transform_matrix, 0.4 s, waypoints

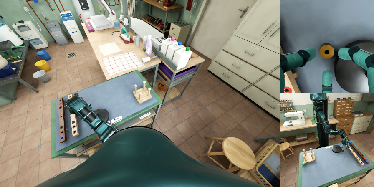R 418 401 73, 13 -2 -99, -29 -96 -2, 43, tips 0 -30 152, 26 15 152, -26 15 152. Base. Camera 102 -3 744, 57 -3 -82, -5 -100 0
matrix: 0.947 -0.294 0.129 0.418 -0.294 -0.956 -0.020 0.401 0.130 -0.019 -0.991 0.073; gripper: 0.043; thumb: 0.000 -0.030 0.152; index: 0.026 0.015 0.152; middle: -0.026 0.015 0.152
base: 0.000 0.000 0.000

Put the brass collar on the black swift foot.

matrix: 0.930 -0.340 0.140 0.419 -0.326 -0.938 -0.116 0.400 0.171 0.062 -0.983 0.065
